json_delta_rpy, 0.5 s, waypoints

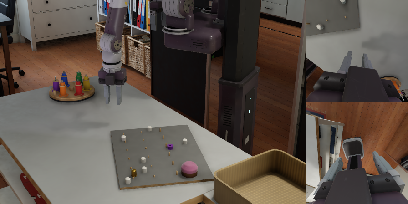R 327 -123 217, 0 0 -100, 0 -100 0, 94. L 147 543 98, 1 -1 -100, 94 35 1, 34. Base. Camera -808 1870 789, 47 -79 -39, -86 -50 -1

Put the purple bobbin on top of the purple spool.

{"right": {"position": {"x": -0.4, "y": 0.0, "z": 0.2}, "rotation": {"roll": 0.0, "pitch": -0.1, "yaw": 0.0}}, "left": {"position": {"x": -151.0, "y": 43.7, "z": -7.0}, "rotation": {"roll": 0.3, "pitch": 0.5, "yaw": 32.6}}, "base": {"forward": 0.0, "left": 0.1, "turn_left": 0.0}}
